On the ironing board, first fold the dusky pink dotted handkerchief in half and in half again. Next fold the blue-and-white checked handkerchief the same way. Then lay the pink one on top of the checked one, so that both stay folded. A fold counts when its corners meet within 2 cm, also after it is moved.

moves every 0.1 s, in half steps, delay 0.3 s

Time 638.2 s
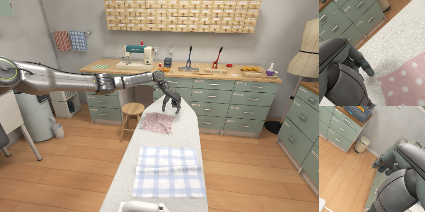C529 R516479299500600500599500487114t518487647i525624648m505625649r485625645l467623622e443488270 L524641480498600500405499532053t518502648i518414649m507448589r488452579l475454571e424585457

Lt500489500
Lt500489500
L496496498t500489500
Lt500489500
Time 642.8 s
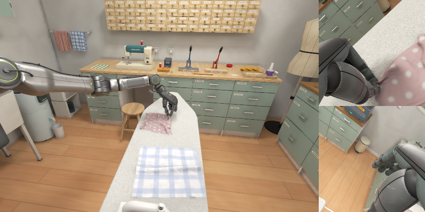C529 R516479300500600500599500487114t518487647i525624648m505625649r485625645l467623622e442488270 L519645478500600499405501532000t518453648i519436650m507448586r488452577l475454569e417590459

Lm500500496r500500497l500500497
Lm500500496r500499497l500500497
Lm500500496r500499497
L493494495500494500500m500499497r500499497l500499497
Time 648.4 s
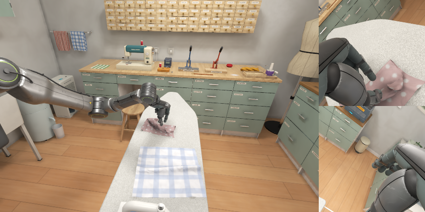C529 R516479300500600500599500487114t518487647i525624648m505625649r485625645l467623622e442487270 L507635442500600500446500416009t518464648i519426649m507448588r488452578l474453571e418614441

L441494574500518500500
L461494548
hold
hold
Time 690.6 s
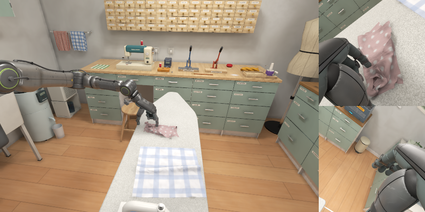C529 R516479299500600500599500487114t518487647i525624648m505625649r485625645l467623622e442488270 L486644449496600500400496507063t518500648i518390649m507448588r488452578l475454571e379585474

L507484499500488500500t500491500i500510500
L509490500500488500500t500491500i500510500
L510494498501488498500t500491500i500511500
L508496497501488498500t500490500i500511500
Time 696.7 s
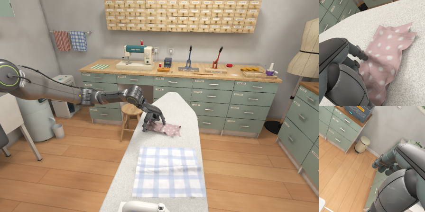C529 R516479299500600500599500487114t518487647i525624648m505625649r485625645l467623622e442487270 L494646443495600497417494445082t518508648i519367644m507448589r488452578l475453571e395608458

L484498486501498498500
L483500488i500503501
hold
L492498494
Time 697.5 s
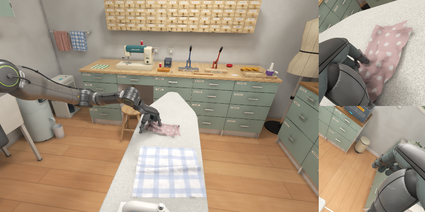C529 R516479299500600500599500487114t518487647i525624648m505625649r485625645l467623622e442487270 L491646440497600498418496443080t518511647i518377648m507448589r488452578l475453571e392610458

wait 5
Li500501501
hold
hold
Li500501500
hold
hold
L496496498
L496478498i500502500
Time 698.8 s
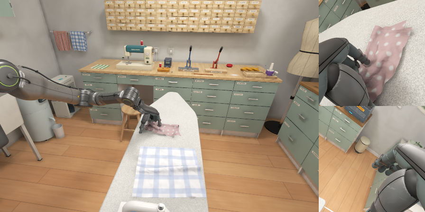C529 R516479299500600500599500487114t518487647i525624648m505625649r485625645l467623622e442487270 L491646440497600498418496443080t518511647i518379649m507448589r488452578l475453571e392610458

L496460498i500504501
L497442503500502500500
L493438510502506501500i500498500
L490448517501518498500
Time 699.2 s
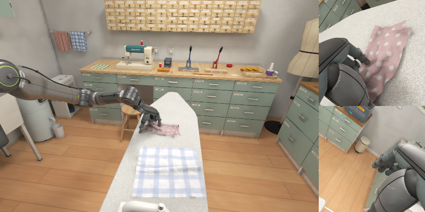C529 R516479299500600500599500487114t518487647i525624648m505625649r485625645l467623622e442487270 L491645440497600497418496443079t518511647i518381649m507448589r488452578l475453571e392609458

L488462523501530498500i500497499
L484474530501540498500i500499500
L483478534501546498500
L481480538499548497500
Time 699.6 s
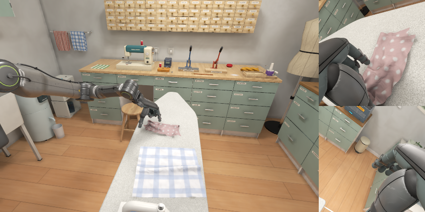C529 R516479299500600500599500487114t518487647i525624648m505625649r485625645l467623622e442487270 L490637442497600498415496447079t518511647i518379649m507448589r488452578l475453571e393601463

L480480539499548497500
L480480541500550496500
L480480541500550496500
L480482541500550496500
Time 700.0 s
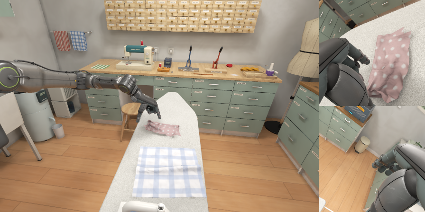C529 R516479299500600500599500487114t518487647i525624648m505625649r485625645l467623622e442488270 L488634447497600499405497468080t518511647i518378649m507448589r488452578l475453571e386587472

L482482540500546496500
L485484535499540497500
L487484529499532497500
L490488517499520497500
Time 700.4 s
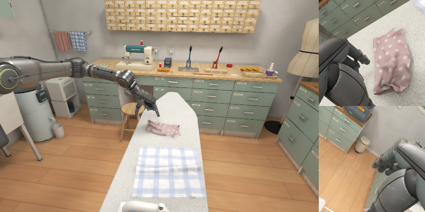C529 R516479299500600500599500487114t518487647i525624648m505625649r485625645l467623622e443488270 L485632454498600500400498495080t518511647i518379649m507448589r488452578l475453571e379570479

hold
L495496502501504498500
hold
hold
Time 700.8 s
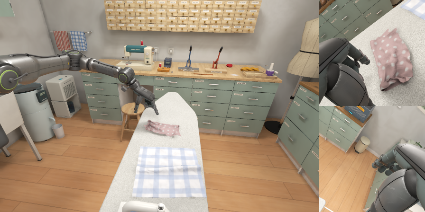C529 R516479299500600500599500487114t518487647i525624648m505625649r485625645l467623622e443488270 L484630458500600500401500512080t518511647i518379649m507448589r488452578l475453571e376559481

hold
L503498493t500495501i500502501
L510500487500502500500t500491501i500505501
L517502481500504500500t500489500i500508500
L522504479t500489500i500509500
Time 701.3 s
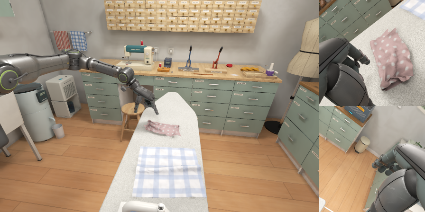C529 R516479299500600500599500487114t518487647i525624648m505625649r485625645l467623622e443488270 L483630459500600500401500513080t518511647i518379649m507448589r488452578l475453571e376558481

L522504479500504500500t500490500i500509500
L522504479500504500500t500490500i500509500
L520504478500504500500t500489500i500510500
L520504478500504500500t500489500i500510500
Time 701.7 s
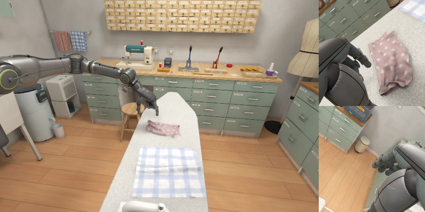C529 R516479299500600500599500487114t518487647i525624648m505625649r485625645l467623622e443488270 L486631456500600500401500515060t518497648i518390649m507448589r488452578l475453571e378564480

L520504478500504500500t500490500i500510500
L520504478500504500500t500490500i500510500
L523504477501504498500t500502500i500502500
L523504477501504498500t500497499i500505499m500500499r500500499l500500499
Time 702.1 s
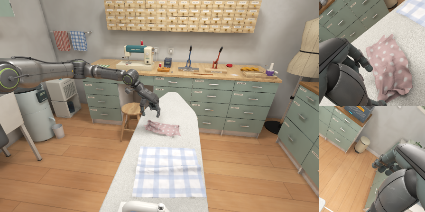C529 R516479299500600500599500487114t518487647i525624648m505625649r485625645l467623622e443488270 L490632453500600500401500517040t518483648i518403650m507448589r488452578l475453571e381572478

L522504479501504498500t500501500i500503500m500499500r499500500
L522504479500504500500t500496500i500505500m500500501
L520504478500504500500t500500501i500501500m500500501r500500501
L520504478500506500500t500493499i500506499m500500498r500500499l501500499
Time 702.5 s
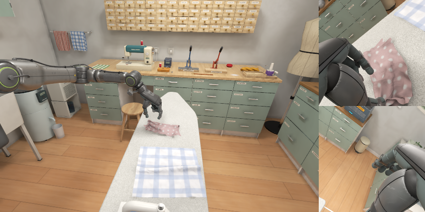C529 R516479299500600500599500487114t518487647i525624648m505625649r485625645l467623622e443488270 L494633450500600500402500519032t518478648i518410649m507448588r488452578l474453571e385578475

L522504479t500499500i500501500m500500499r501500500l501500500
L522504479500504500500t500498500i500501500
L522504479500504500500t500501500i500499500m500500501r500500501l500500501
L520504478500504500500
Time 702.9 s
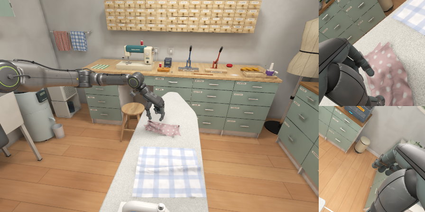C529 R516479299500600500599500487114t518487647i525624648m505625649r485625645l467623622e443488270 L498634447500600500402500521025t518474648i518415649m507448587r488452578l475453570e389584473

L520504478501504498500
L520504478501504498500
L522504479501504498500
L522504479500504500500
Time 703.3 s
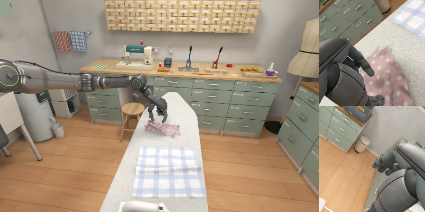C529 R516479299500600500599500487114t518487647i525624648m505625649r485625645l467623622e443488270 L502635444499600500403500524026t518475648i518414649m508448588r488452579l475453571e394589469

L522504479500504500500
L522504479500504500500
L522504479500504500500
L522504479502504501500
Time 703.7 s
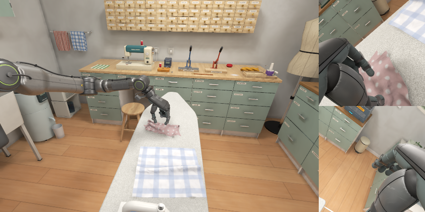C529 R516479299500600500599500487114t518487647i525624648m505625649r485625645l467623622e443488270 L506636441500600500403500526026t518475648i518414649m508448588r488452579l475453571e398593466

L520506478502504501500
L522508479503506503500
L519516482505504513500
L518524484507502523500
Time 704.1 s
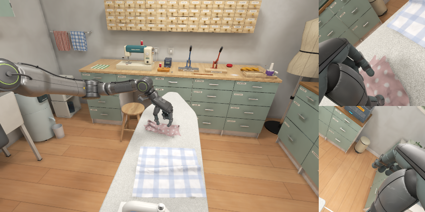C529 R516479299500600500599500487114t518487647i525624648m505625649r485625645l467623622e443488270 L509638439499600500404499528026t518475648i518414649m508448588r488452579l475453571e402597462

L514530489511500533500
L510530491512500536500
L505522493509500528500
hold
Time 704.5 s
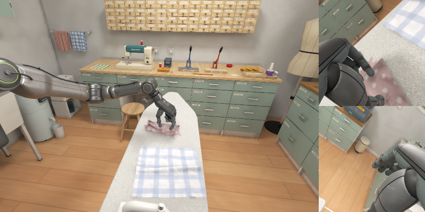C529 R516479299500600500599500487114t518487647i525624648m505625649r485625645l467623622e443488270 L512641436492600502405492530026t518475648i518414649m508448588r488452579l475453571e409601457

hold
hold
hold
Li499500500
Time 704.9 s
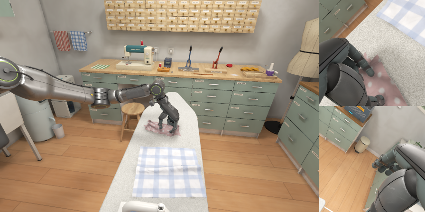C529 R516479299500600500599500487114t518487647i525624648m505625649r485625645l467623622e443488270 L513644436478597506407477529026t518475648i518414649m508448588r488452579l475453571e419604449

Li499500501
hold
hold
L508498506
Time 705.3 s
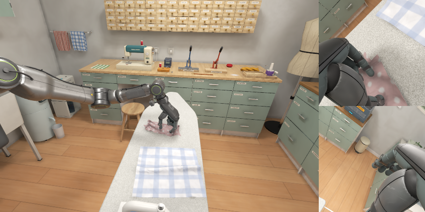C529 R516479299500600500599500487114t518487647i525624648m505625649r485625645l467623622e442488270 L513644436477597507407476529026t518475648i518414649m508448588r488452579l475453571e420604449

L517498510
L526498516i499498500
L530498516
L531498518
L528498515
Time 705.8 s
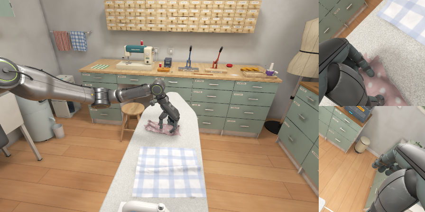C529 R516479299500600500599500487114t518487647i525624648m505625649r485625645l467623622e442488270 L514644436477597507407477529026t518475648i518415650m508448588r488452579l475453571e421603448

L521498512i500497500
hold
hold
Li500496500
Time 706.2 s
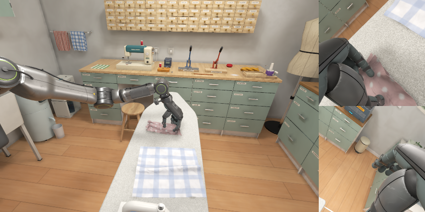C529 R516479299500600500599500487114t518487647i525624648m505625649r485625645l467623622e442488270 L519644439477597506407476529026t518475648i517415649m508448588r488452579l475453571e425602446

hold
hold
Li499497500
L499498497
L508498497
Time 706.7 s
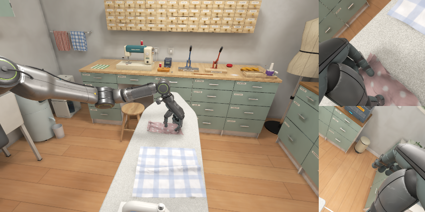C529 R516479299500600500599500487114t518487647i525624648m505625649r485625645l467623622e443488270 L521644440477597507407476529027t518475648i518413649m508448588r488452579l475453571e427601445

L519498497i499498501
L528498497
L529494498
L523478497
L512460499i500498500
L502442501
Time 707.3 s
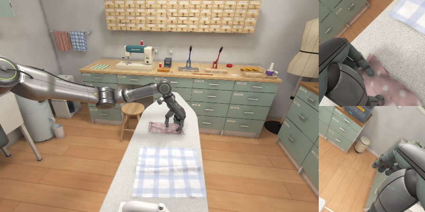C529 R516479299500600500599500487114t518487647i525624648m505625649r485625645l467623622e442488270 L523644440477597506407476529026t518475648i518414649m508448588r488452579l475453571e429600444

L489432506501500498500i500502500
L466442518501496494500i500502500
L442458533499494488500
L414476551498490486500
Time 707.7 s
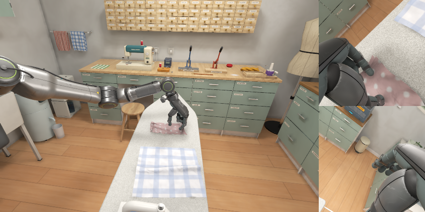C529 R516479299500600500599500487114t518487647i525624648m505625649r485625645l467623622e443488270 L526640440477597507407476529027t518475648i518412649m508448588r488452579l475453571e432598443

L396484561495488482500
L387488568495486482500
L385490567493484482500
L388490564495486482500
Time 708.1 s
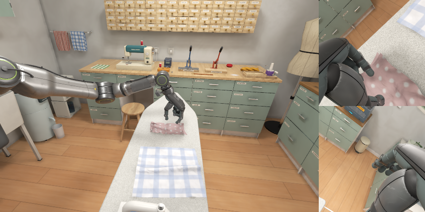C529 R516479299500600500599500487114t518487647i525624648m505625649r485625645l467623622e443488270 L520633444482598506405481526027t518475648i518413649m508448588r488452579l475453571e424595452

L393490558495486482500
L406492550496488485500
L420492543495490487500
L443494530
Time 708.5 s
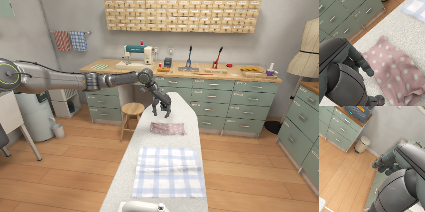C529 R516478300500600500599500487114t518487647i525624648m505625649r485625645l467623622e443488270 L503632455492600503402491519027t518475648i518413649m508448588r488452579l475453571e399586469

hold
hold
hold
hold
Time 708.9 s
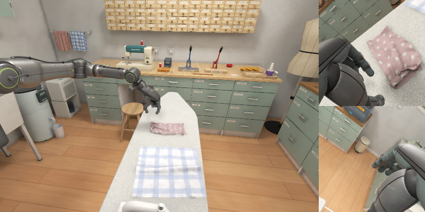C529 R516479299500600500599500487114t518487647i525624648m505625649r485625645l467623622e443487269 L490631462499600501401499514027t518475648i518413649m508448588r488452579l475453571e381569478

hold
hold
hold
L515500491t500499501i500502500
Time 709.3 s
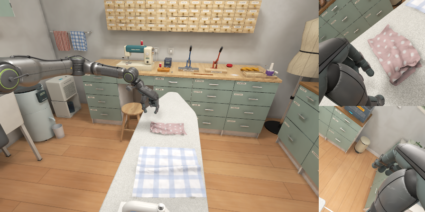C529 R516479299500600500599500487114t518487647i525624648m505625649r485625645l467623622e443488270 L489631463500600500401500513027t518475648i518413649m508448588r488452579l475453571e380567479

L537504481t500498500i500504499
L567510466t501493499i501508498m500500498r500500498l500500498
L591512457t500499500i500502500m500500501r500500499l501500500
L608514449i500498501m500500501r500500501
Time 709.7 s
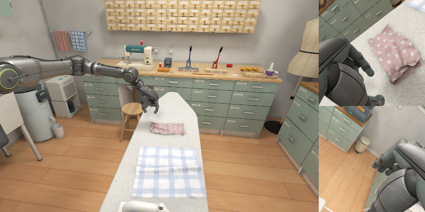C529 R516479299500600500599500487114t518487647i525624648m505625649r485625645l467623622e443488270 L489631463500600500401500513026t518475648i518414649m508448588r488452579l475453571e380567479

L614516445r500500501l500500501
L615516442
L615516442
L615514444
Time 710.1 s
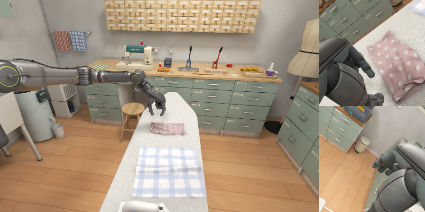C529 R516479299500600500599500487114t518487647i525624648m505625649r485625645l467623622e443488270 L502633458499600500401499513022t518472648i518417649m508448588r488452578l475454571e392583472

L609514447
L593512454
L571510464
L543504477
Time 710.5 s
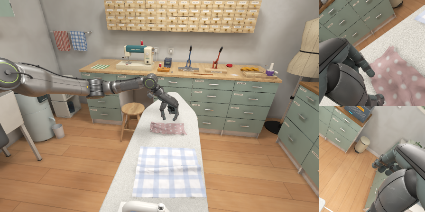C529 R516479299500600500599500487114t518487647i525624648m505625649r485625645l467623622e443488270 L520636450499600499401499513023t518473648i518416649m508448588r488452579l474454571e411596459

hold
hold
L499496497
hold
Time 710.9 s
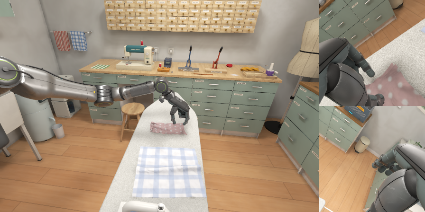C529 R516479299500600500599500487114t518487647i525624648m505625649r485625645l467623622e443488270 L533639444499600500401499514023t518473648i518416649m508448588r488452579l474454571e425600448

hold
hold
hold
L501510492500498500500
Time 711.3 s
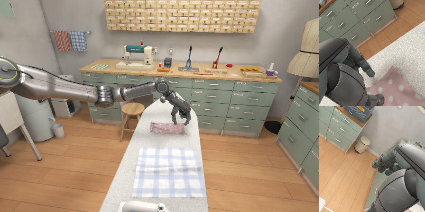C529 R516479299500600500599500487114t518487647i525624648m505625649r485625645l467623622e442488270 L534639443499600500401499513023t518473648i518416649m508448588r488452579l474454571e426600447

L505522485
L506530481
L506530485
L502528490502500501500
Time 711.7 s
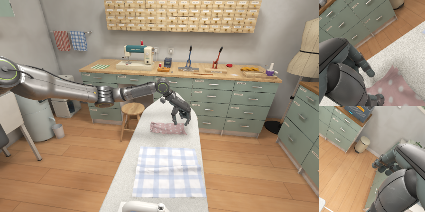C529 R516479299500600500599500487114t518487647i525624648m505625649r485625645l467623622e443488270 L535639443499600500401499513023t518473648i518416649m508448588r488452579l474454571e426600447

L500526496
L497518497
L496510498500500500500
hold
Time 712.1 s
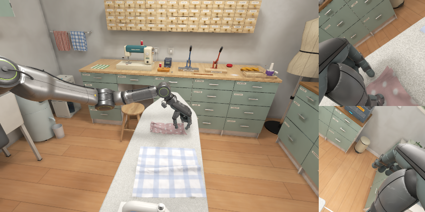C529 R516479299500600500599500487114t518487647i525624648m505625649r485625645l467623622e442488270 L536645441499600500401499512023t518473648i518416649m508448588r488452579l474454571e427603444

L496502498
hold
hold
L494502499500500500500t500497500i500502500
L492504499t500494500i500505500
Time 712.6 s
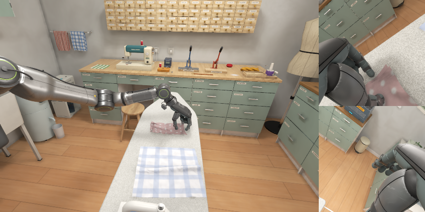C529 R516479299500600500599500487114t518487647i525624648m505625649r485625645l467623622e443488270 L536646441499600500401499513023t518473648i518416649m508448588r488452579l474454571e427604443

L489504500
L487504499500500500500t500495500i500506500
L487504501t500495500i500506500
L487504501t500495500i500507500
L487504501t500495500i500508500
